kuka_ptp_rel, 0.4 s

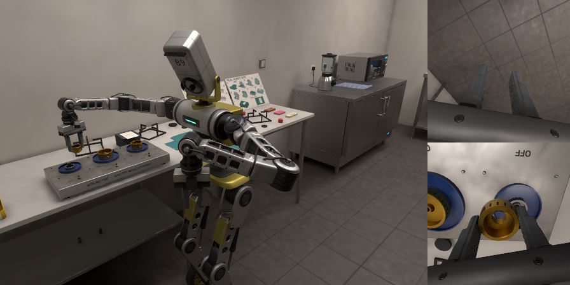R joints 90 66 -79 77 -93 101 -96, 471 -454 173, 0 0 -100, 96 28 0, 49. L joints 57 72 -43 128 92 -108 102, 331 301 162, 0 0 -100, -77 63 0, 30. Torso joints 431. Base. Camera 793 972 702, -59 -71 -37, -76 65 -3

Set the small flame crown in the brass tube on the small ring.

R: PTP_REL {A1 -1.65, A2 -5.72, A3 -0.91, A4 -14.42, A5 -2.20, A6 -3.41, A7 -8.83}
R: GRIP(38.8)
